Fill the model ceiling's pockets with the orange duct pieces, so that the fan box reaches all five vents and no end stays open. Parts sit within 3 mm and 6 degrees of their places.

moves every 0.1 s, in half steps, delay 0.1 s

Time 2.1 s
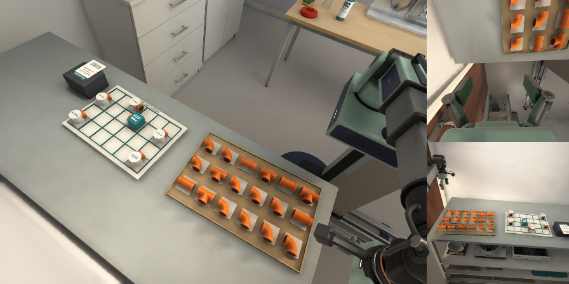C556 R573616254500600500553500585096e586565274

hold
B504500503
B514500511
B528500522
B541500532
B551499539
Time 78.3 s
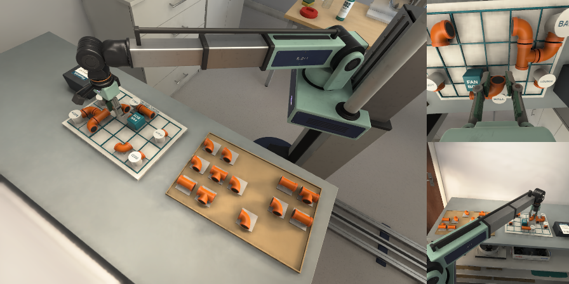C556 R427655384500600500417500556030e451600390

R500542500
R500540500
R500530500500498500500
R500524500
R500516500
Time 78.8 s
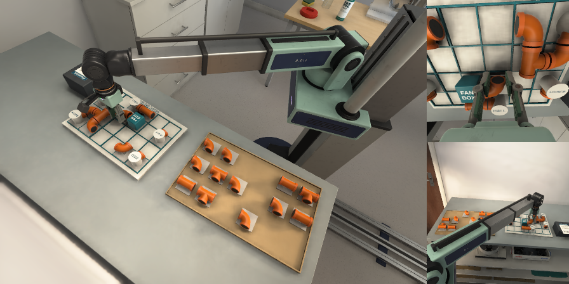C556 R427665384500600500417500556030e451608390

R500512500
hold
hold
hold
R500500500500500500510
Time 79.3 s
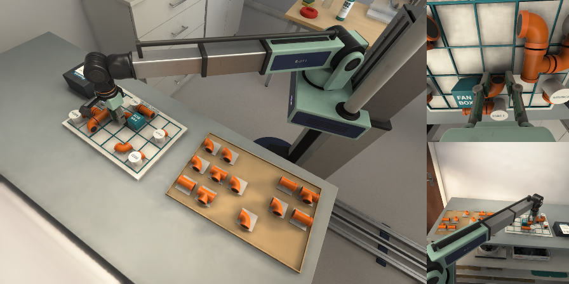C556 R427667384500600500417500555030e451610390

R500500500500500500509
hold
hold
hold
hold
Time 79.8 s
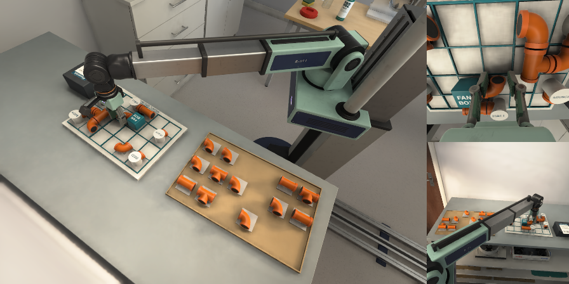C556 R427667384500600500417500555039e451610390

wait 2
R500488500
R500474500
R500454500
R502442500
R514440496
R529446490500500500507
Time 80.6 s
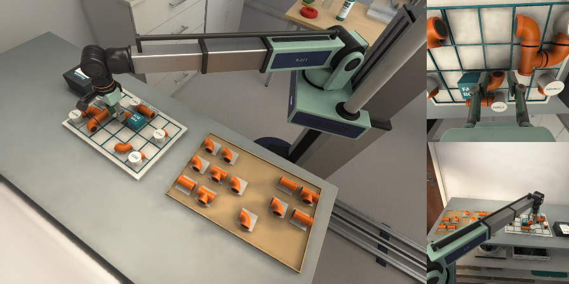C556 R427658384500600500417500555039e451601390

R557458478
R580464467500498500500
R603472459
R615478456500496500500
R623484453
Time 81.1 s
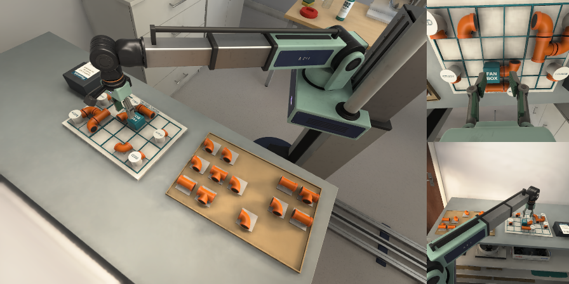C556 R440650379500600500416500555046e464595385

R623488453500496500500
R625492454500496498500
R623494455500496498500
R623496453
R623500453500496500500
